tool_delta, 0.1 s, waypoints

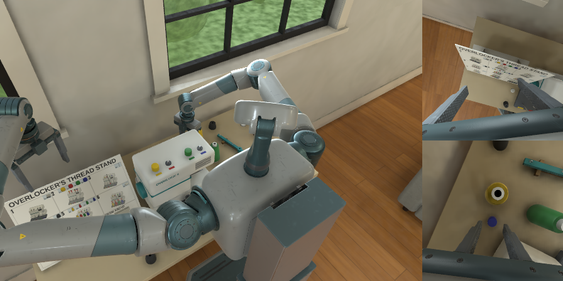R -82 1142 1068, 0 100 0, 81 0 -59, 54. L -496 806 618, 0 100 0, 51 0 86, 128. Base. Camera 1204, 2 72 69, 100 -3 0

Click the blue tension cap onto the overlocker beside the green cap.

R501500518500500499500 L500501500500500501500 B500500500
